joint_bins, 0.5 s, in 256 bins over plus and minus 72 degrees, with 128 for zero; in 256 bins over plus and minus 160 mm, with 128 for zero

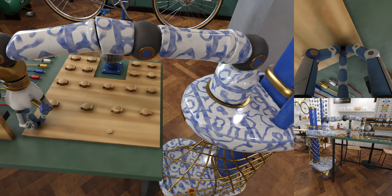R joints -7 74 -12 25 12 81 -17, 717 58 885, 0 1 -100, 94 33 1, 14, tips 0 -14 146, 13 7 146, -14 7 146. Torso joints 530. Base. Camera 462 483 1401, -15 -69 -71, -99 13 8

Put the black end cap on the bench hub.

129 111 129 141 126 132 118 0 128 128 128 128 128 128 128 128 128 128 128 128 128
